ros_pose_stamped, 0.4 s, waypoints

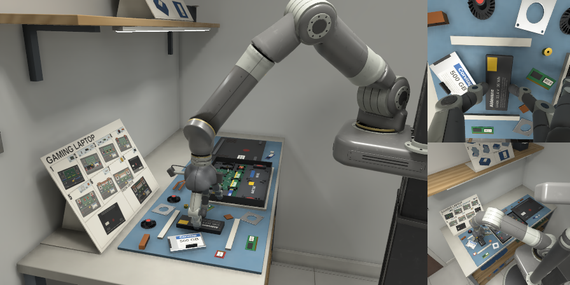R 493 355 44, 0 0 -100, 22 -98 0, 41, tips 0 -33 176, 30 125 157, 0 31 178, -30 124 157. Base. Camera 40 1160 593, 43 -84 -32, -89 -46 2
pose: {position: {x: 0.4931, y: 0.3549, z: 0.0444}, orientation: {x: -0.994, y: -0.111, z: -0.001, w: 0.001}}
gripper: {position: 0.0409}
thumb: {thumb_x: 0.0000, thumb_y: -0.0333, thumb_z: 0.1762}
index: {index_x: 0.0303, index_y: 0.1248, index_z: 0.1568}
middle: {middle_x: 0.0000, middle_y: 0.0309, middle_z: 0.1781}
ring: {ring_x: -0.0303, ring_y: 0.1244, ring_z: 0.1572}
base: {forward: 0.0000, left: 0.0000, turn_left: 0.000}

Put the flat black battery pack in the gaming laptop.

pose: {position: {x: 0.4928, y: 0.3546, z: 0.0438}, orientation: {x: -0.994, y: -0.111, z: -0.001, w: 0.001}}
gripper: {position: 0.0200}
thumb: {thumb_x: 0.0000, thumb_y: -0.0273, thumb_z: 0.1762}
index: {index_x: 0.0303, index_y: 0.1248, index_z: 0.1569}
middle: {middle_x: 0.0000, middle_y: 0.0259, middle_z: 0.1781}
ring: {ring_x: -0.0303, ring_y: 0.1244, ring_z: 0.1573}
base: {forward: -0.0001, left: 0.0000, turn_left: 0.000}
